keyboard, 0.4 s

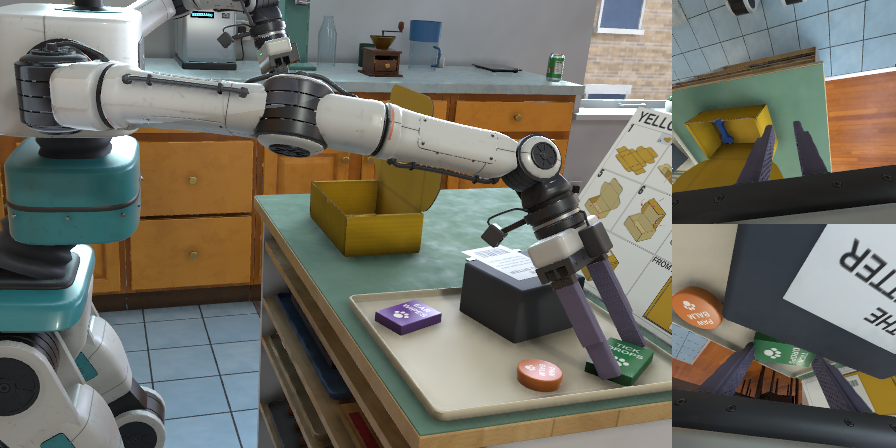R 374 411 788, 46 81 -37, 62 1 79, 88. L -68 278 1401, 30 94 -17, -22 24 94, 30. Base. Camera 433, 2 32 95, 100 -6 0

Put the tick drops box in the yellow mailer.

R> r48 w1 x5
